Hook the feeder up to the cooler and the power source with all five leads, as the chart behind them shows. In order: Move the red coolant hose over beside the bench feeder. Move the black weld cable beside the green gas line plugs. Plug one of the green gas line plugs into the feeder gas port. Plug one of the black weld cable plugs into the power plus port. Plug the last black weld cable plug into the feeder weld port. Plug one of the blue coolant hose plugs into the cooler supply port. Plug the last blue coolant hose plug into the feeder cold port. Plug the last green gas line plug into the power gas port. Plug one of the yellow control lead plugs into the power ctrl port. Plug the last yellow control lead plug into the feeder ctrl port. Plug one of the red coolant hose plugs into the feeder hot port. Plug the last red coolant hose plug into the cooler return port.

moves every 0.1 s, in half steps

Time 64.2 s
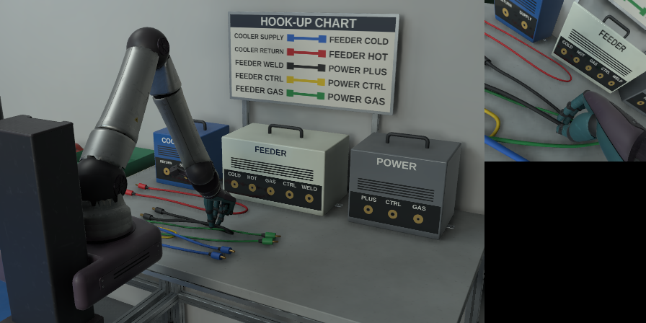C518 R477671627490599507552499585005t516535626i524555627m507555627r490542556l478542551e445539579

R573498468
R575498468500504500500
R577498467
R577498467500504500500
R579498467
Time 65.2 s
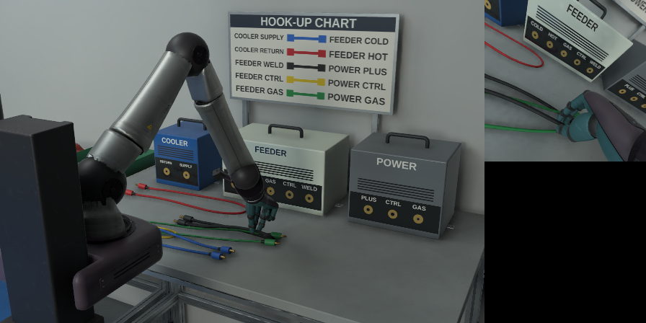C518 R507671616490599507555500584005t516535626i524555626m507556627r490542556l478542551e468541566

R587498479
R587500481t500518495i498491497m499491496
R589500483t501520494m499490496
R590498487t501521493i498490497m499489495
R590498489t501523492i497489496m499488494
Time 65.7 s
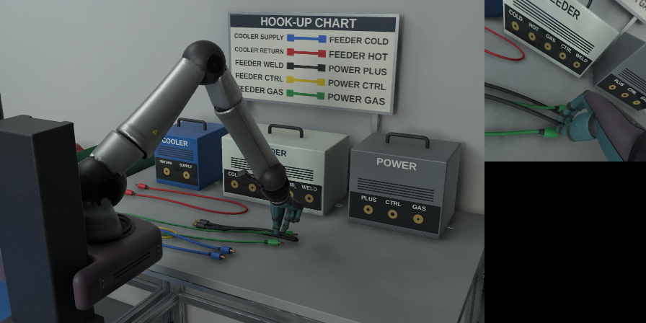C518 R524671613490599507556500583005t516535626i524553626m507556627r490542556l478542551e477546561

R590498491t501525491m499487494
R586500489t501526490i497489495
R580498491
R568498492t501526491
R552498494
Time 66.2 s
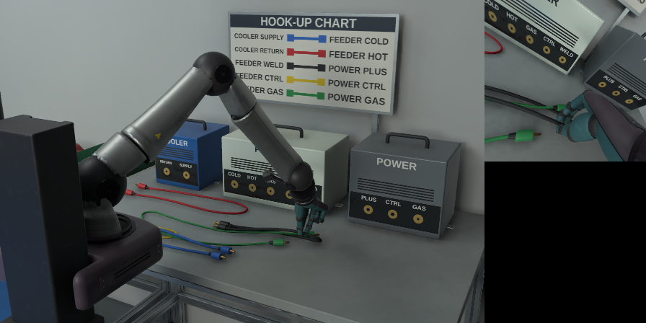C518 R541671612490599507555500583005t516535626i525554626m508556627r490542556l478542551e482552563

R532498495
hold
Rt500523492i497490496m498488494
Rt500518494i497492497m498491495r500501499
Rt500516495i497493498m498491496r500501500
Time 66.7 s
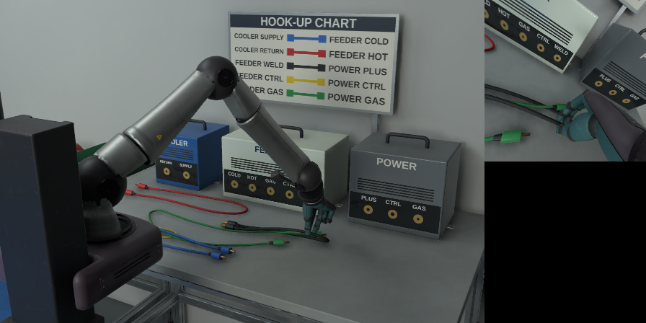C518 R545671611490599507556500583005t516535626i525554626m507556627r490543556l478542551e483554563

hold
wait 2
R498498500
hold
hold
R496508498
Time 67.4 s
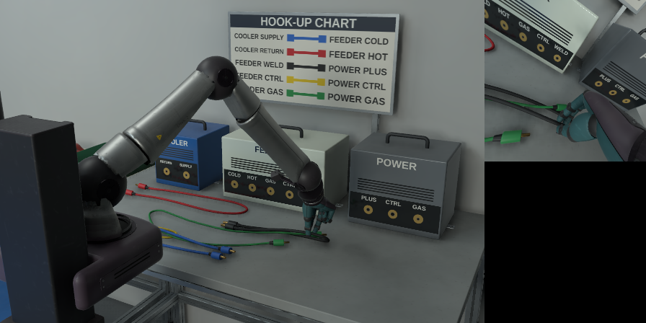C518 R545671611490599507556500583005t515534626i524553626m506556627r490543556l478542551e483554564

R494520496
R492536490
R489542484
R483538479
R479524473
